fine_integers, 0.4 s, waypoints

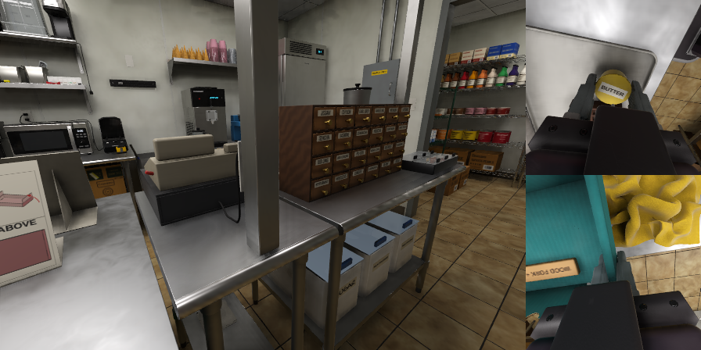R 362 -291 121, 20 1 -98, 0 -100 -1, 13. L 408 91 37, 0 0 -100, -100 0 0, 50. Base. Camera 1579 1060 382, -79 54 -28, 57 82 -3
36177,-29070,12061,-31154,24,-3194,1314,40761,9145,3731,-22203,22171,-13,4965,0,0,0

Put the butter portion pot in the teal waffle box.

36116,-29042,12160,-31114,29,-3226,717,39688,6307,13831,-22192,22159,-50,4777,24,5,2
